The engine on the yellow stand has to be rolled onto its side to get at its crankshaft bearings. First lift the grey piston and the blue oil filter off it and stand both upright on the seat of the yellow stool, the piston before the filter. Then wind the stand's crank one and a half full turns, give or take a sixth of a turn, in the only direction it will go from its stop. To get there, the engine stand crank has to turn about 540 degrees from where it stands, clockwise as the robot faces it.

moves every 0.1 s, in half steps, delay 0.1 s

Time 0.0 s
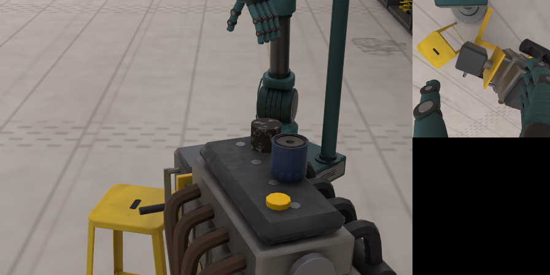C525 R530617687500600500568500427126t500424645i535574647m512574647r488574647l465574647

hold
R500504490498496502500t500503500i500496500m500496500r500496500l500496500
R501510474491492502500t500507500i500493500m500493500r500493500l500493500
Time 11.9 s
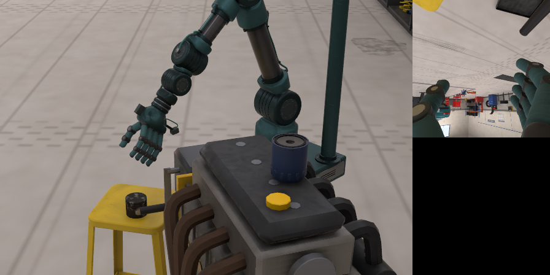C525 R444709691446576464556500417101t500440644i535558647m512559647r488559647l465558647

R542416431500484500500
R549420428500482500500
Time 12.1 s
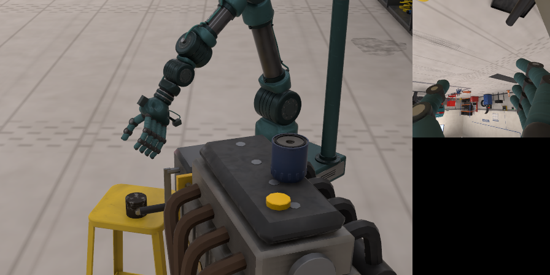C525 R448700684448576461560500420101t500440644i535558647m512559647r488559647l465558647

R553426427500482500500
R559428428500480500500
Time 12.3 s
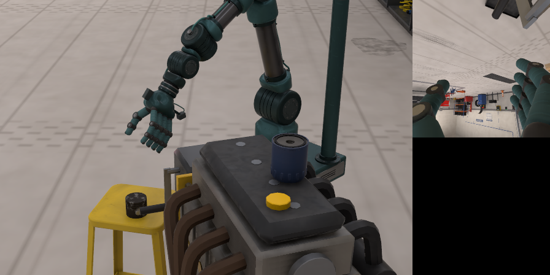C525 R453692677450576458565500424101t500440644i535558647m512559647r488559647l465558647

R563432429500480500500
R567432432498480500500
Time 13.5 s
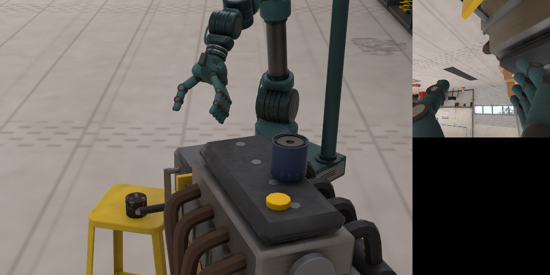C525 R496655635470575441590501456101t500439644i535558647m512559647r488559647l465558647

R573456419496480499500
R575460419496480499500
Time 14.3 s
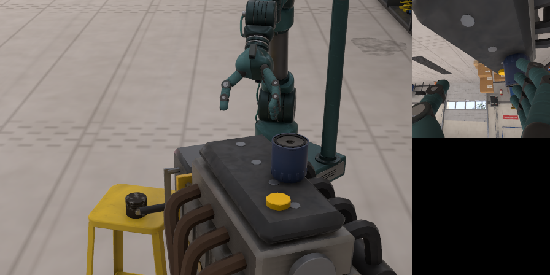C525 R528641602486573433598500480101t500439644i535558647m512559647r488559647l465558647

R579492420496484499500
R574496427496486499500
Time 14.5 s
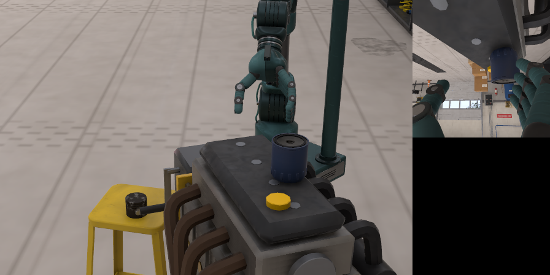C525 R536639594490572431599500485101t500439644i535558647m512559647r488559647l465558647

R563498439498488502500
R543500460498492502500
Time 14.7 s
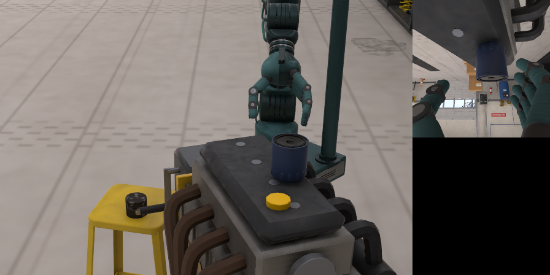C525 R543639587493571430599500489101t500439644i535558647m512559647r488559647l465558647

R522500482498496500500
hold
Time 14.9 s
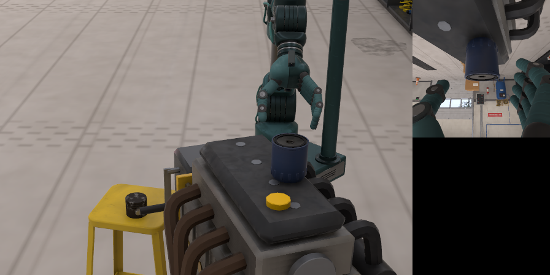C525 R547639584494571430600501492101t500439644i535558647m512559647r488559647l465558647

R500500500
hold
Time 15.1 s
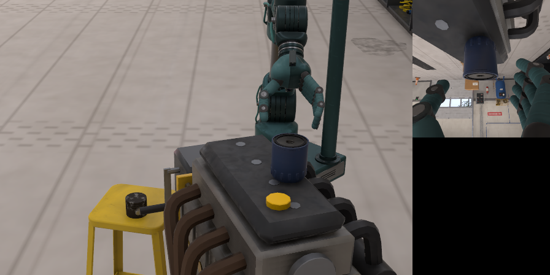C525 R547639583494571429600500492101t500439644i535558647m512559647r488559647l465558647

R498504498
R497516485
R496532469t500502500i500498500m500499500r500498500l500498500
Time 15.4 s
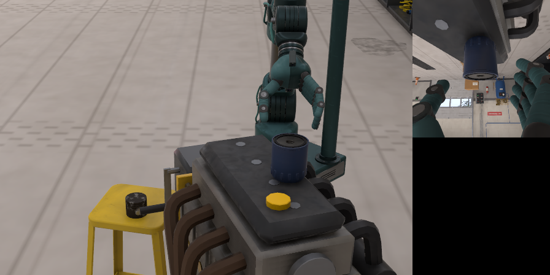C525 R547639583494571429600500492101t500439644i535558647m512559647r488559647l465558647

R494554448t500506500i500495500m500496500r500495500l500495500
R492566437t500509500i500491500m500492500r500491500l500491500
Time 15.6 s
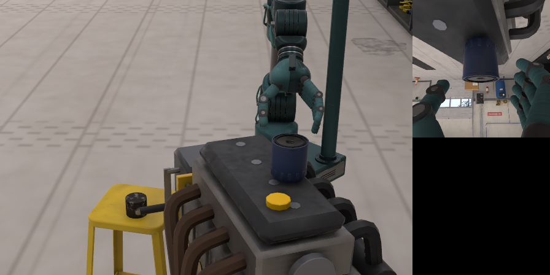C525 R547642581494571430600500492101t500440644i535558647m512559647r488558647l465558647

R492566439t500511500i500489500m500490500r500489500l500489500
R495548454i500489500m500489500r500489500l500489500
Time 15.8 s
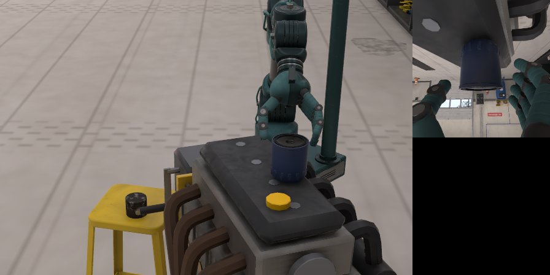C525 R546649574494571430600500492093t500443644i535554646m512555647r488554647l465554647

R497528473t500507500i500495500m500489500r500495500l500495500
Rt500506500i500495500m500496500r500495500l500495500
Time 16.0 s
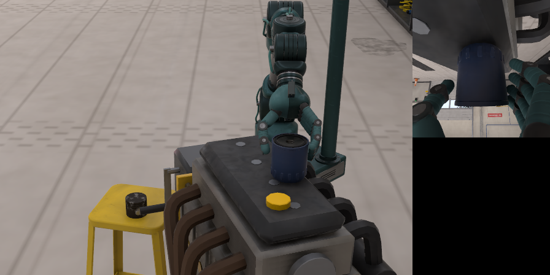C525 R546654569494571430600500492081t500448644i535547646m512549647r488547646l465547647

Rt500500501i500498500m500499500r500498500l500498500
Rt500514500i500493500m500494500r500493500l500493500
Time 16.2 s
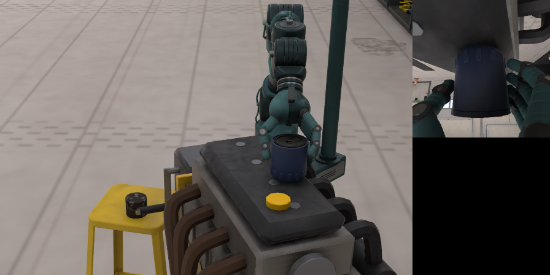C525 R546655568494571429600500492078t500449644i535544646m512546647r488546646l465545647

Rt500527497i500489499m500488499r500488499l500489499
R500488500t500532495i500488499m500486499r500486499l500488499
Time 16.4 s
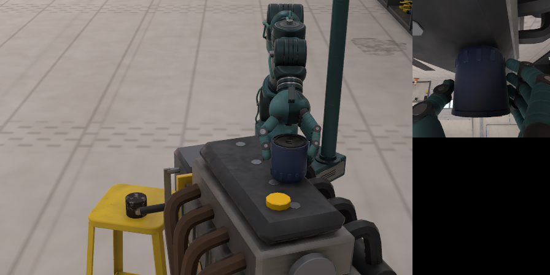C525 R546655568494571429600500492078t500450645i535542646m512546647r488545647l465542647

R500468500t500534493i500484498m500481498r500481498l500487498
R500446500t500532494
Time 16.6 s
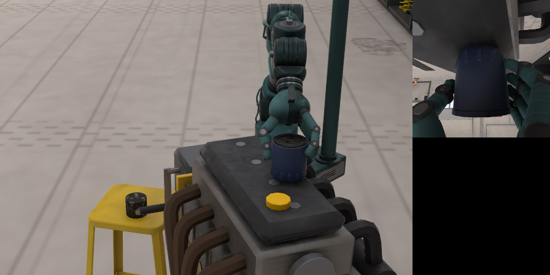C525 R546655568494571430600500492075t500452645i535540646m512546647r488545646l465538646

R500432500t500530495i500487499l500489499
R500442500t500528496i500488499m500483499r500483499l500490500
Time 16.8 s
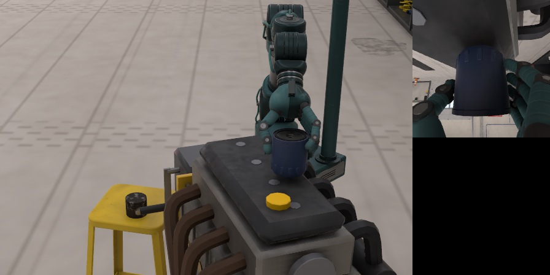C525 R546650568494571430600500492074t500452645i535539646m512545647r488544646l465538646

R500468500t500527496i500489499m500484499r500484499l500492499
Rt500525497i500490499m500485499r500485499
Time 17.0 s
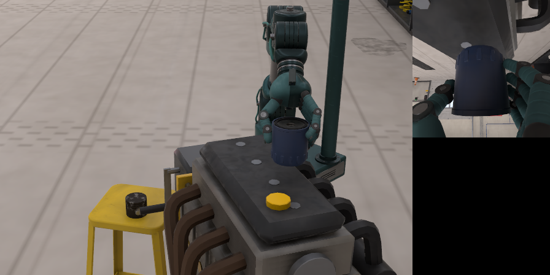C525 R546644568494571429600500492075t500452645i535539646m512545647r488544647l465537646

Rl500493499
R500498502t500524497i500491499m500486499r500486499
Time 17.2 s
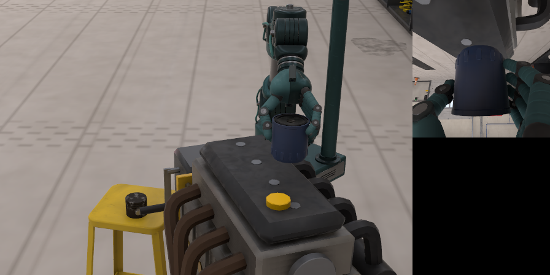C525 R546643568494571430600500492075t500452644i535539647m512545647r488544647l465537646

R497496505
R478492518500504500500
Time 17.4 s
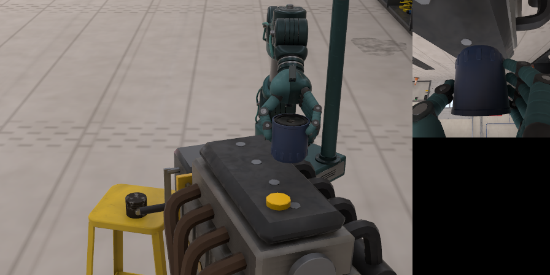C525 R546643568494571430600500492075t500451644i535539647m512545647r488544647l465537646

R456490534500508500500t500524497l500494499
R434488554500510500500
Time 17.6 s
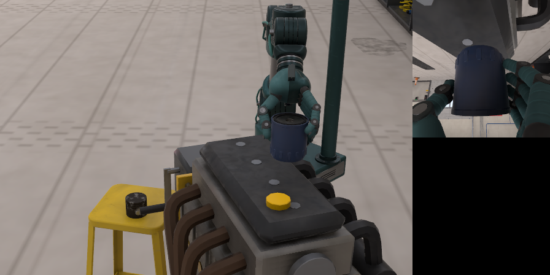C525 R544642569494571430600500491075t500451644i535539646m512545647r488544647l465537646

R423486568500512500500
R415488579500514500500
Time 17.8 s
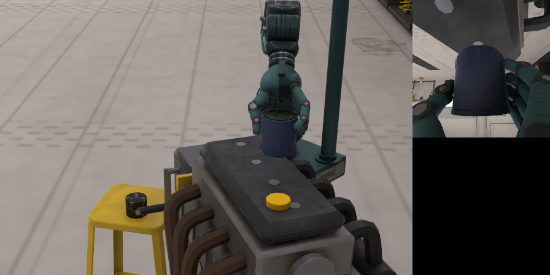C525 R538641574492571430599500488075t500451644i535539646m512545647r488544647l465537646

R418492581500514500500
R419498586500516500500
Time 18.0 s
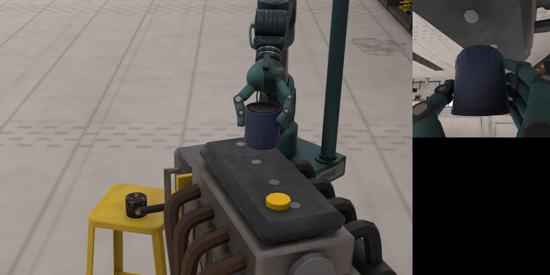C525 R530640581488571430599500483075t500451644i535539646m512545647r488544647l465537646

R423500587500516500500
R427506589500516500500
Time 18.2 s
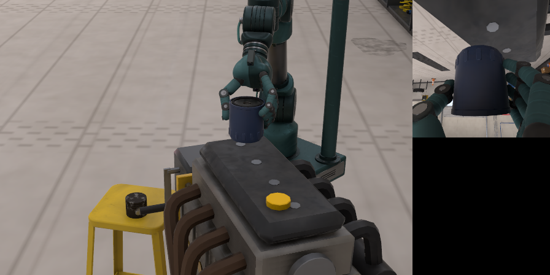C525 R521640590485570430598500478075t500451644i535539646m512545647r488544647l465537646

R427508591500516500500
R430514592502516500500
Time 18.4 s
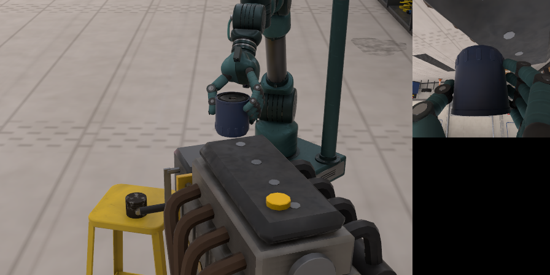C525 R513640599481570431596499473075t500451644i535539646m512545647r488544647l465537646

R432516594502516500500
R436522593502516500500
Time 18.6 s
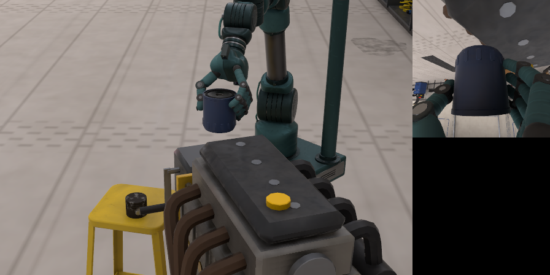C525 R506642608477570432595499468075t500451644i535539646m512545647r488544647l465537646

R438524596500518502500
R440530596500518500500
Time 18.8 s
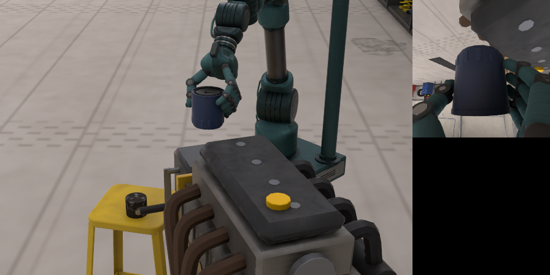C525 R500644617474570434593499463075t500451644i535539646m512545647r488544647l465537646

R444532595500518500500
R442538594502518500500
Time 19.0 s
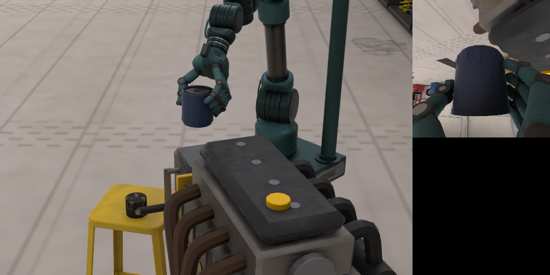C525 R494647626470570435590500457075t500451644i535539646m512545647r488544647l465537646

R447540593502518500500
R444544595502518500500
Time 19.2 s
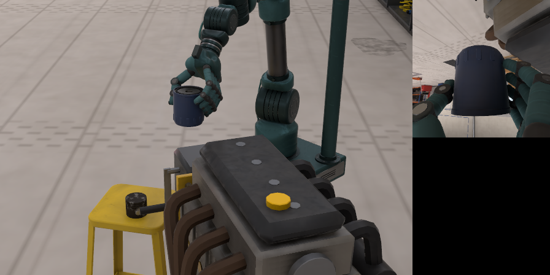C525 R488651636466570437588500452075t500451644i535539646m512545647r488544647l465537646

R447546591500520500500
R447550591500520500500
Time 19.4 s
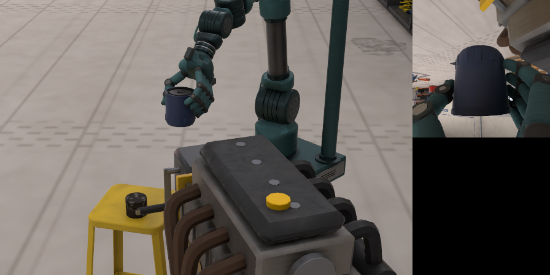C525 R482655645462570440585500447075t500451644i535539646m512545647r488544647l465537646

R447554589502520500500
R446556585502520500500
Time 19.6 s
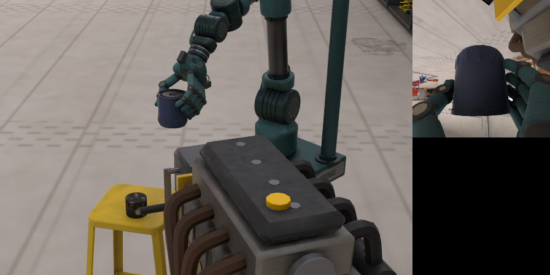C525 R477660654458570442581499441075t500451644i535539646m512545647r488544647l465537646

R447560583502520500500
R447562583500520500500
